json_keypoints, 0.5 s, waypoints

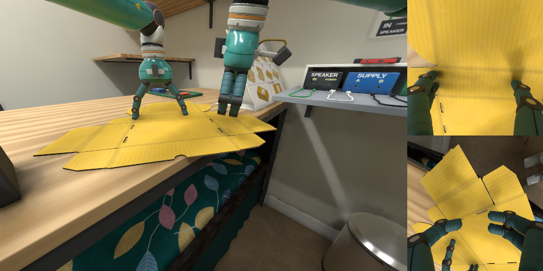R 505 -107 897, 25 4 -97, -91 34 -22, 40, tips 0 -29 129, 12 28 130, -12 28 130. L 638 69 857, -5 0 -100, 13 -99 0, 126, tips 0 75 145, 12 -75 146, -12 -74 146. Base. Head -7 25. Camera 191 -11 978, 90 -11 -42, -12 -99 0
{"right": {"points": [474.6, -112.4, 1013.0, 532.6, -117.4, 903.8, 477.4, -97.0, 890.2], "thumb": [0.0, -29.4, 129.2], "index": [11.5, 28.0, 130.4], "middle": [-11.5, 28.0, 130.4]}, "left": {"points": [643.4, 68.9, 976.4, 646.8, -3.8, 856.2, 628.4, 141.1, 856.8], "thumb": [0.0, 75.2, 145.4], "index": [11.5, -74.9, 146.2], "middle": [-11.5, -74.3, 146.0]}, "base": [0.0, 0.0, 0.000], "head": [-0.122, 0.435]}

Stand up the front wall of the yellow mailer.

{"right": {"points": [418.5, -98.9, 1010.0, 486.5, -93.4, 906.7, 428.8, -94.2, 886.7], "thumb": [0.0, -29.5, 129.1], "index": [11.5, 27.8, 129.8], "middle": [-11.5, 27.8, 129.8]}, "left": {"points": [643.5, 68.9, 972.0, 646.6, -3.3, 851.5, 628.2, 141.6, 852.7], "thumb": [0.0, 75.1, 145.4], "index": [11.5, -72.9, 147.2], "middle": [-11.5, -74.4, 146.9]}, "base": [0.0, 0.0, -0.001], "head": [-0.124, 0.434]}
